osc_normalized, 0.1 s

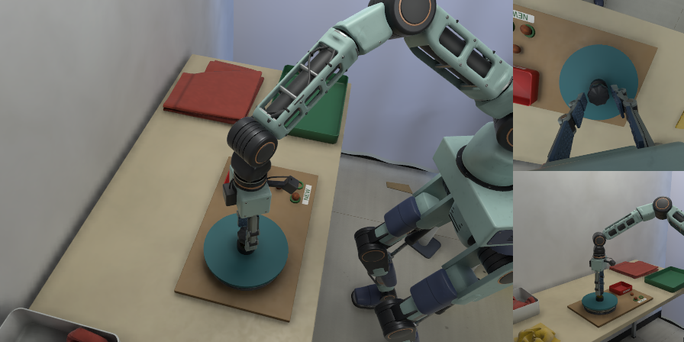R 599 77 124, 0 0 -100, -18 98 0, 53. Base. Camera 664 577 900, -10 -65 -75, -99 10 5

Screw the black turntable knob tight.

[-0.001, -0.004, 0.000, 0.000, 0.000, 0.000, 0.23, 0.000, 0.000, 0.000]
